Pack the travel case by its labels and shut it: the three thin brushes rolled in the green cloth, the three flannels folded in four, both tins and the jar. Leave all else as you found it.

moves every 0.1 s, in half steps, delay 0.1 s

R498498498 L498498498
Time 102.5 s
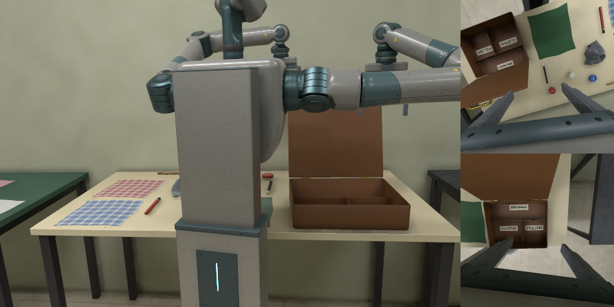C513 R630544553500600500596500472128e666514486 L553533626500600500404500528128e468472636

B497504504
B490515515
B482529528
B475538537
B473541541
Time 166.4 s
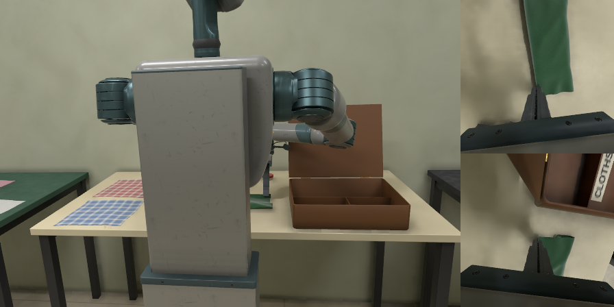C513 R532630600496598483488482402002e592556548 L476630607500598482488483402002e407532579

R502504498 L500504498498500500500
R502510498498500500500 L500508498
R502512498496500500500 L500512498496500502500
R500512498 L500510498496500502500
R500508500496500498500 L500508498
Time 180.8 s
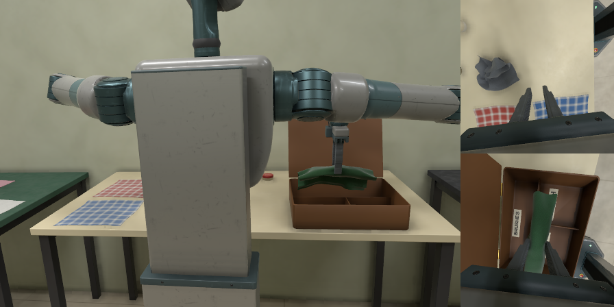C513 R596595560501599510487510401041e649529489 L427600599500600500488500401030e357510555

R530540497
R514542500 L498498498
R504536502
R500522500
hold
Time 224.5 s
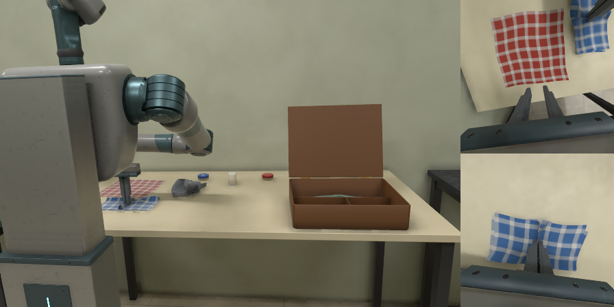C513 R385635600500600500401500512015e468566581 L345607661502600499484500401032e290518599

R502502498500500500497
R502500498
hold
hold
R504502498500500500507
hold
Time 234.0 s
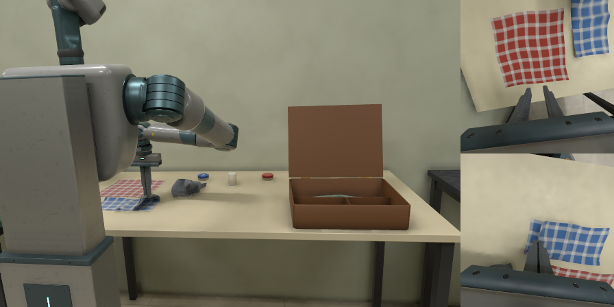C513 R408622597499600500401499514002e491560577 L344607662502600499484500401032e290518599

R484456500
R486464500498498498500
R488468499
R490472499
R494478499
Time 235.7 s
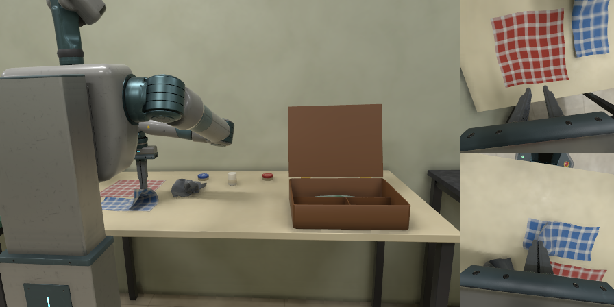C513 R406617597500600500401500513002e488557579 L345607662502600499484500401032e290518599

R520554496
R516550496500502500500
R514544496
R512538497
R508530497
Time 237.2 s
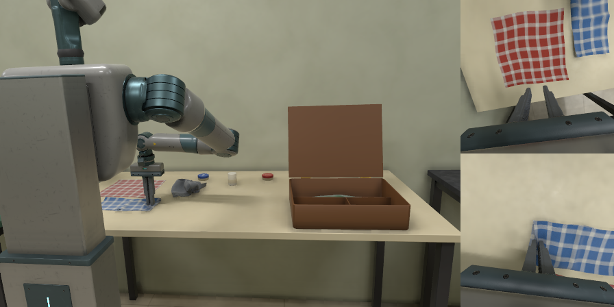C513 R411634597500600500401500515009e493566574 L345607662502600499484500401032e290518599

R506500497
R506500497
hold
R506500497
hold
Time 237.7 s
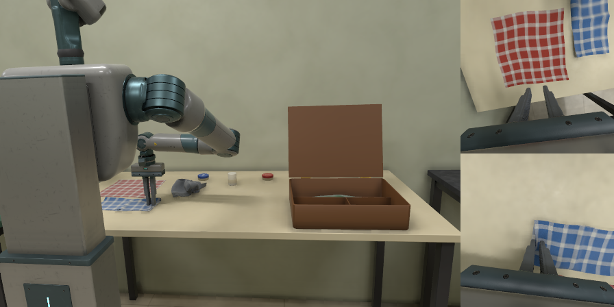C513 R412634597500600500401500515012e493566573 L345607662502600499484500401032e290518599

R504500498502502500505
hold
R502498498500500500500
R502498498500500500497
hold
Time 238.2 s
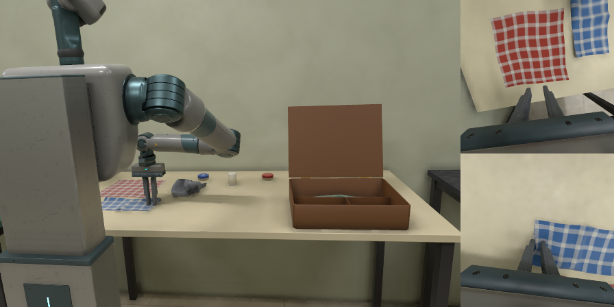C513 R412634597500600500401500515017e494566573 L345607662502600499484500401032e290518599

hold
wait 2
R498480500500498502505
R490462505500498502518
R476452517
R457456527500498500514
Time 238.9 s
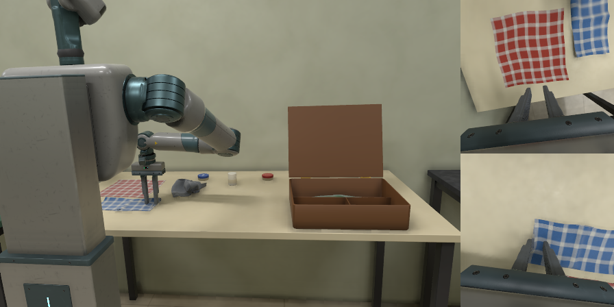C513 R412632597500600500401500515032e494565574 L345607662502600499484500401032e290518599

R442466539
R432476544500498500512
R433480546500498500500
R436484543500498500509
R442484539
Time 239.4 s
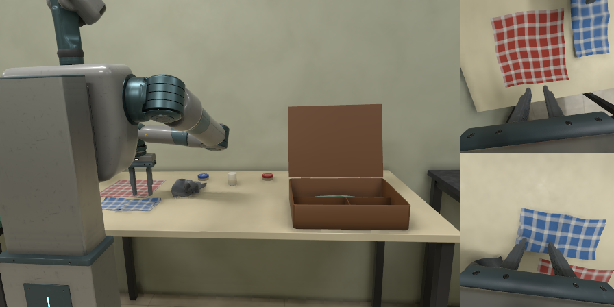C513 R399625606500600500401500513067e478560581 L344607662502600499484500401032e290518599

R447488534500498502506
R457496529
R465506526502500502503
R474512519
R481516512502500500500
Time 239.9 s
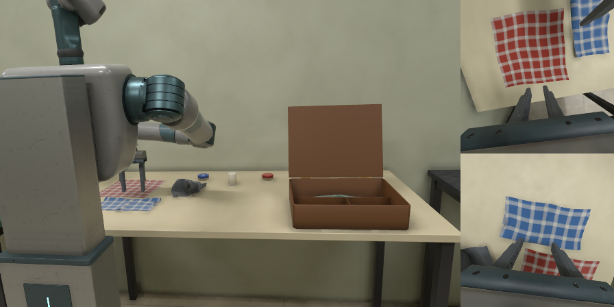C513 R389624613500600499401500512076e469558584 L344607662502600499484500401032e290518599

R490512505
hold
R500500500
hold
hold
R502510502
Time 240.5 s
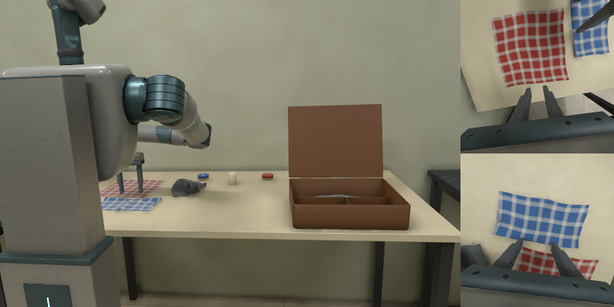C513 R387626615500600500401500512076e466559584 L345607662502600499484500401032e290518599

R503520508
R501528510
R501526510
R503522508
R503518506
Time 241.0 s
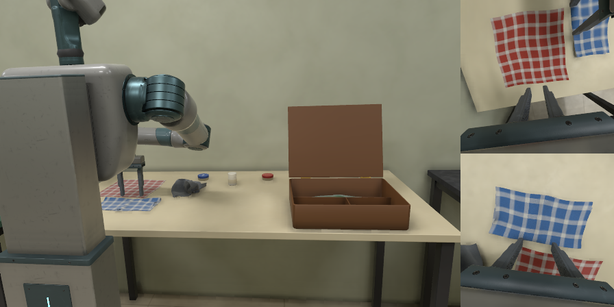C513 R387631617500600500401500512076e465561583 L344607662502600499484500401032e290518599

hold
hold
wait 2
R502500498
hold
R502502498
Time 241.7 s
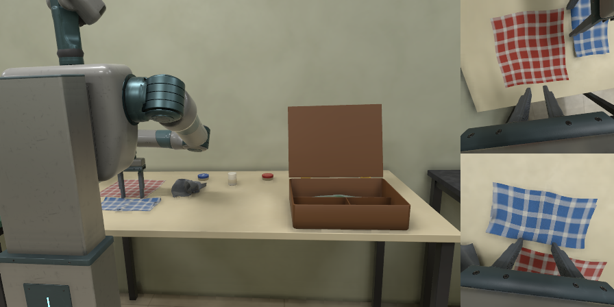C513 R387633617500600500401500512076e465562583 L344607662502600499484500401032e290518599

hold
R502502498
hold
R502500498500500500496
R502500498
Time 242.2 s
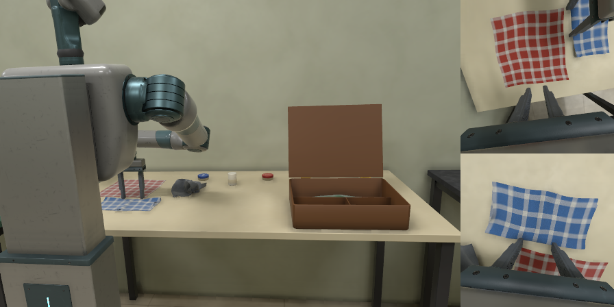C513 R387634617500600500401500512076e465562583 L344607662502600499484500401032e290518599

R502502498500500500497
hold
hold
R500500498
R500500498500500500496
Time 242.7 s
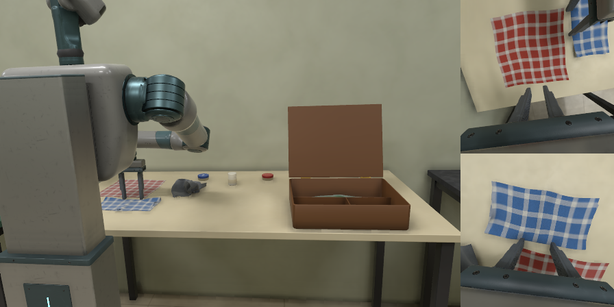C513 R387634617500600500401500512069e464562583 L344607662502600499484500401032e290518599

R502502498
R502502498502500500497
hold
hold
hold
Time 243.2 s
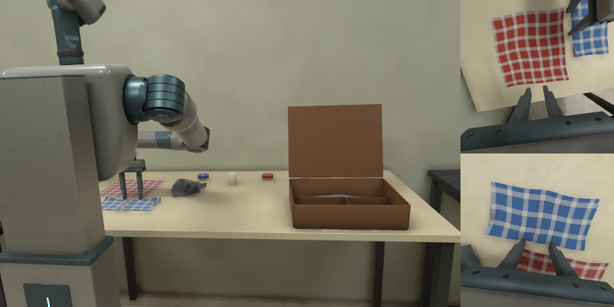C513 R387635617500600500401500512062e464562583 L344607662502600499484500401032e290518599

R502502498500500500496
R502504498
R502502498500500500497
hold
hold
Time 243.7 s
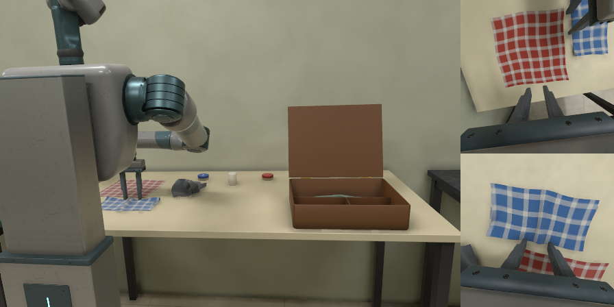C513 R386635617500600500401500512055e464562583 L344607662502600499484500401032e290518599

hold
R502504498500500500496
R502502498
R502502498500500500497
hold
hold
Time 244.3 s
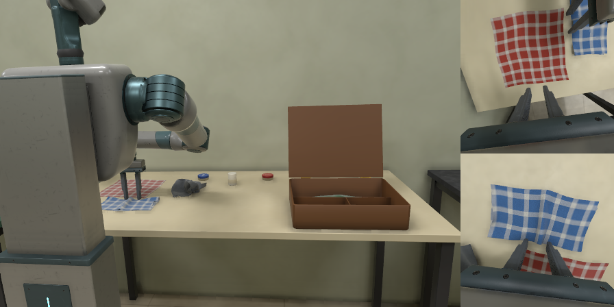C513 R386635617500600500401500512049e464562583 L345607662502600499484500401032e290518599

hold
R502502498500500500496
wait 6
R502504498
hold
hold
R504502498
hold
hold
hold
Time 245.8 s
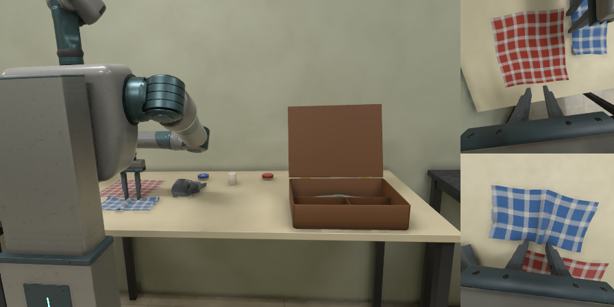C513 R386635617500600500401500512045e464562583 L344607662502600499484500401032e290518599

R502504498
hold
R502502498
hold
hold
hold
hold
hold
R502504498
hold
hold
R502502498
hold
hold
hold
hold
hold
hold
R502504498
hold
hold
R502502498
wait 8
R502504498
hold
R502502498
hold
hold
hold
R502504498502500500496
R502502498
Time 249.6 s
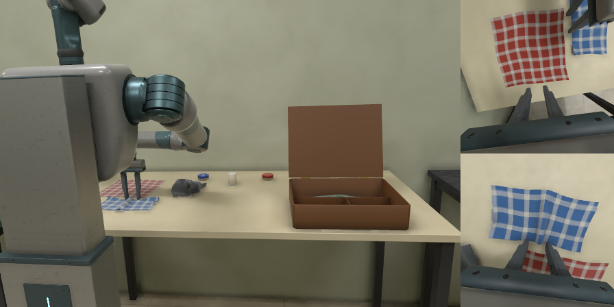C513 R386635617500600500401500512045e464562583 L344607662502600499484500401032e290518599

R504502498500500500496
hold
hold
R502504498
R502504498502500500496
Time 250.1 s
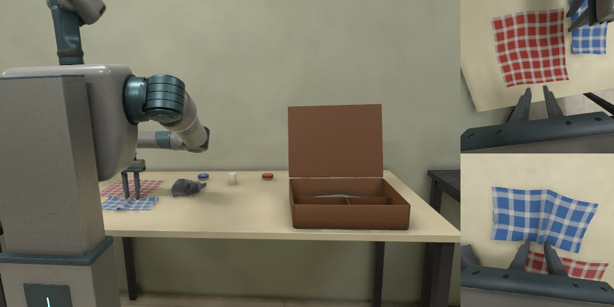C513 R386635617500600500401500512037e464562583 L344607662502600499484500401032e290518599

R502502498
R502502498500500500497
hold
hold
hold
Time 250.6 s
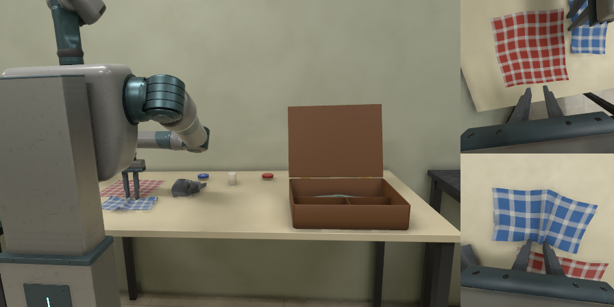C513 R386635617500600500401500512030e464562583 L345607662502600499484500401032e290518599

R502502498502500500496
hold
R502504498502500500497
hold
R504502498
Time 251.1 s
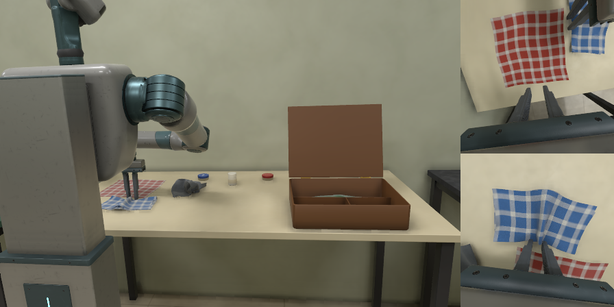C513 R386635617500600500401500512024e464562583 L345607662502600499484500401032e290518599

hold
R504502498500502500496
hold
R502504498500500500497
hold
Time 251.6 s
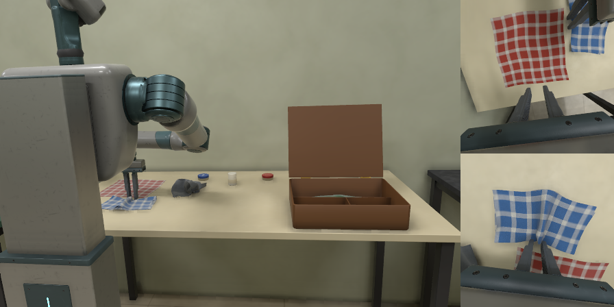C513 R386635617500600500401500513017e464562583 L344607662502600499484500401032e290518599

R502502498
hold
R502502498500500500496
hold
R502502498500500500497
hold
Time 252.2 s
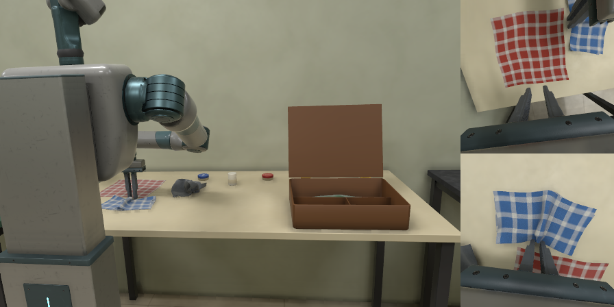C513 R386635617500600500401500512014e464562583 L344607662502600499484500401032e290518599

hold
R502504498
R502504498502500500497
R502502498
hold
hold
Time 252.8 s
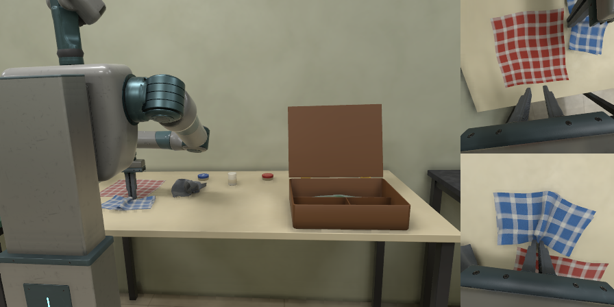C513 R386635617500600500401500512007e464562583 L344607662502600499484500401032e290518599

R502504498500500500497
R502502498
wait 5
R502504498
hold
hold
R502498498500502500500
R502494498
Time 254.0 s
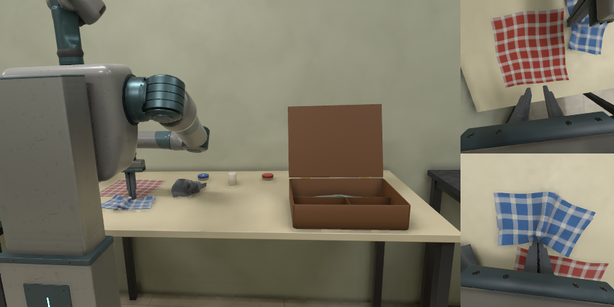C513 R386635617500600500401500512003e464562583 L345607662502600499484500401032e290518599

R502490498
R502488498
hold
hold
hold
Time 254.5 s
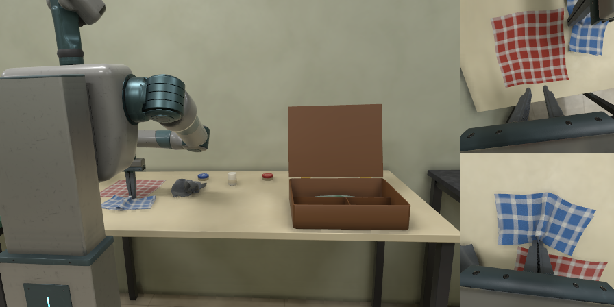C513 R386633617500600500401500513002e464562583 L344607662502600499484500401032e290518599

hold
R502496496500500502522
R499494492500500502533
R498494478
R496496464500504500504
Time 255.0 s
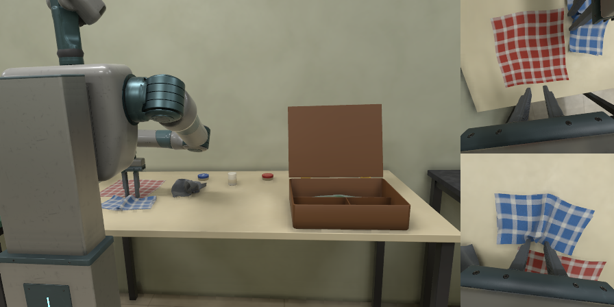C513 R386633617499600500401499513035e465562583 L344607662502600499484500401032e290518599

R495498456
R493498456500506500503
R494498460
R496498464500504500500
R497498470500504500500
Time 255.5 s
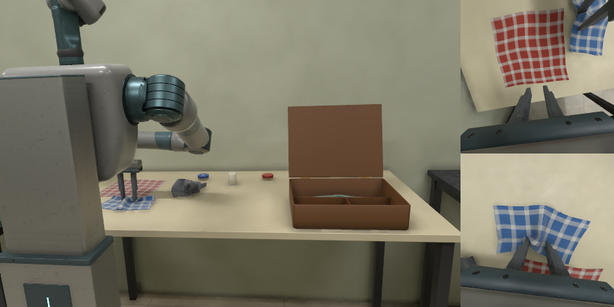C513 R385633609499600500401499516042e466564582 L344607662502600499484500401032e290518599

R497498474
hold
R499498490500500500505
hold
R502498496500500500497
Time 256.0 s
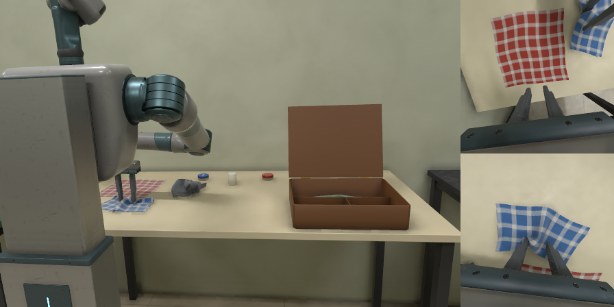C513 R384633605500600500402499517047e466565581 L344607662502600499484500401032e290518599

R502498498
hold
hold
hold
R502480500
R502462502500500500505
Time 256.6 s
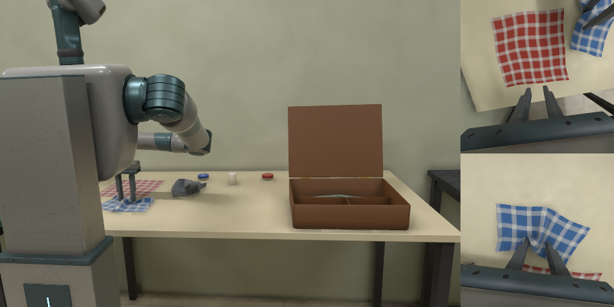C513 R384632605500600500402500517044e466565581 L345607662502600499484500401032e290518599

R507444505498496500500
R511436507498490500500
R519442506500480500500
R526454501500470500496
R532464498500462500500
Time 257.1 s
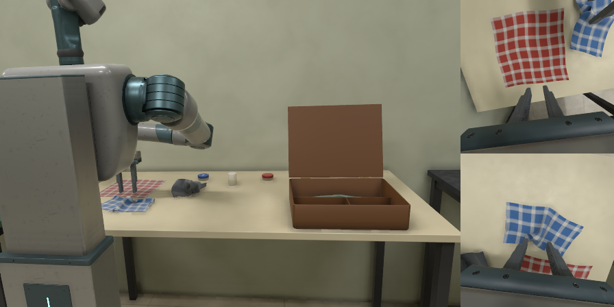C513 R386622606499600500401499510048e468559584 L344607662502600499484500401032e290518599

R534468498500460500500
R530470499500460500500
R528472499500462500496
R526476499500466500500
R524478497500470500500
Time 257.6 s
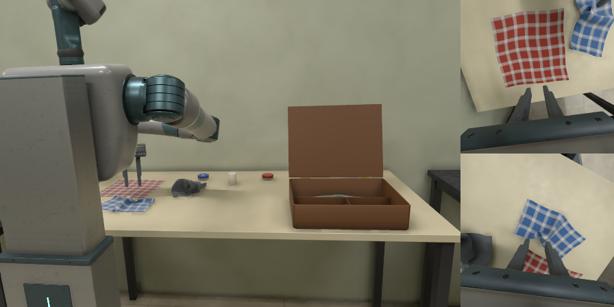C513 R392615607500600500402500481041e474553585 L345607662502600499484500401032e290518599

R522480498500474498500
R520482498500478498500
R516484498500480500500
R514488498500484500503
hold
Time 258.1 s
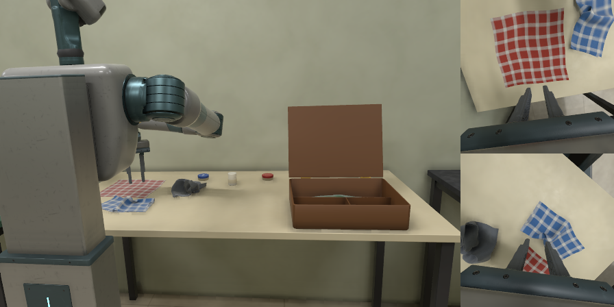C513 R396612607500600500407500464041e478550585 L344607662502600499484500401032e290518599

R506496497500496500496
hold
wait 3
R504502498500490500500
R508504499500480500496
R512508499500470500500
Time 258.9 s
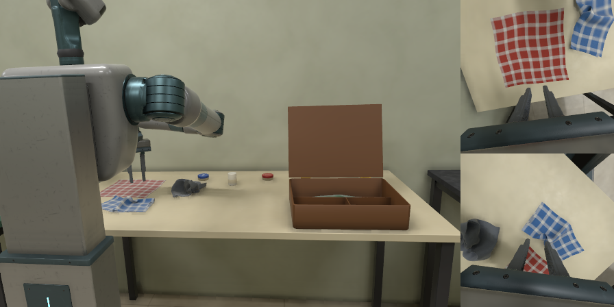C513 R397611607500600500408500460040e479549585 L344607662502600499484500401032e290518599

R516510498500464500496
R518512498500460500496
R516514498500458500496
R516514498500456500500
R516514498500456500496
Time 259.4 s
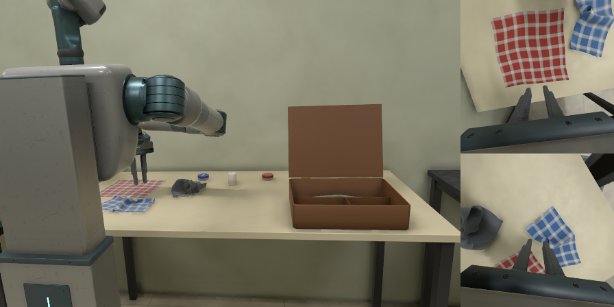C513 R400614607500600500421500438029e481548585 L345607662502600499484500401032e290518599

R518514500500456500500
R518512500500456502497
R518512500500456502500
R518514498500456500497
R516516498500458500500
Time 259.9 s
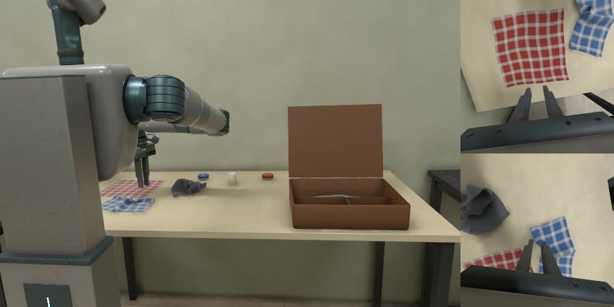C513 R403617607500600500446500416022e485548584 L344607662502600499484500401032e290518599

R516518498500460500500
R514524500500464500500
R514534498500466500500
R510540499500470500500
R510542499500474500503
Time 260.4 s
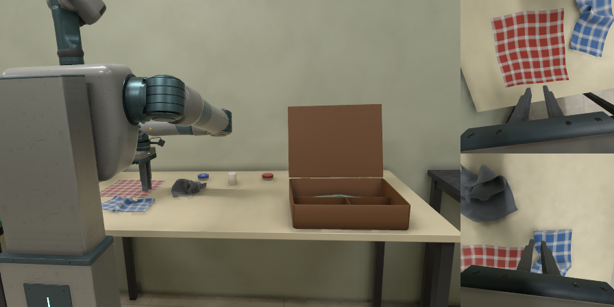C513 R406622607500600500472500404019e487548583 L344607662502600499484500401032e290518599

R508538499500480500500
R506532499500484502496
R504520498
hold
hold
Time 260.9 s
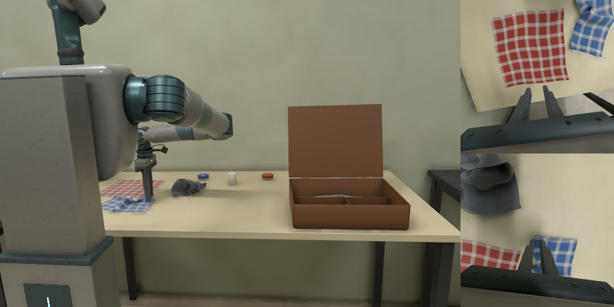C513 R407630608500600499487499401016e488552582 L344607662502600499484500401032e290518599

hold
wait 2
R504504498502500500500
R504510498
R506514497
R504512498
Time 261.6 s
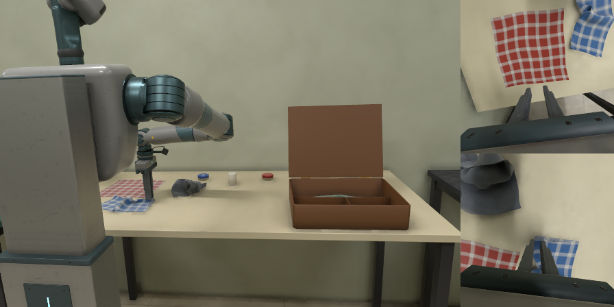C513 R408632608500600500487500401016e488552582 L344607662502600499484500401032e290518599

R504508498
hold
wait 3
R502500498
R502502498
hold
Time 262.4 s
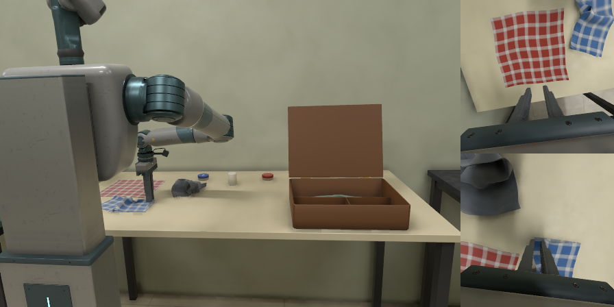C513 R408633607500600500487500401016e488553581 L344607662502600499484500401032e290518599

R502502500
hold
R500500498
R500502498
R502502498500500500494
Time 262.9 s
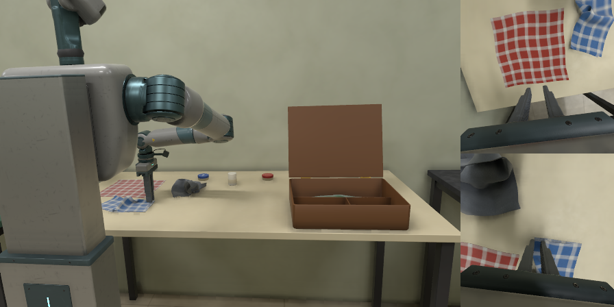C513 R408634608500600500487500401016e488554581 L344607662502600499484500401032e290518599

R502502500
R502500502500500500497
R502502504
R502502504502500500497
R502502504
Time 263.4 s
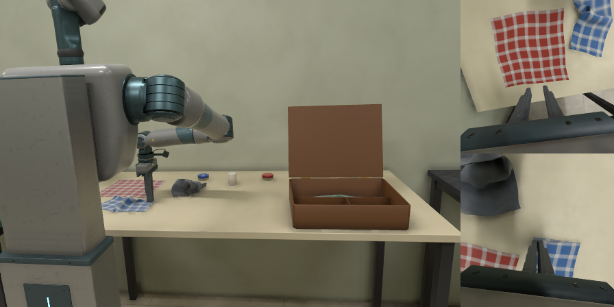C513 R408634608500600500487500401005e488554581 L344607662502600499484500401032e290518599

R502502504
R502502504
R502502504
hold
hold
